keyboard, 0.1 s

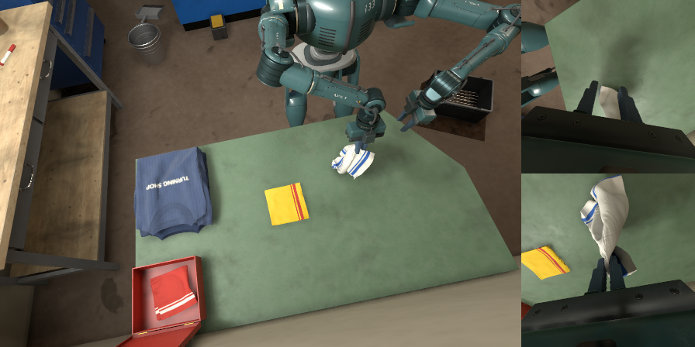R 281 856 436, 5 97 -24, 99 -1 15, 8. L 455 874 547, -20 98 -2, 10 0 -100, 35. Base. Camera 1843, -7 92 38, 100 8 0

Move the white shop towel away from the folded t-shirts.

R> d2 f11 s9 k1 x2 L> a2 f3 w4 l1
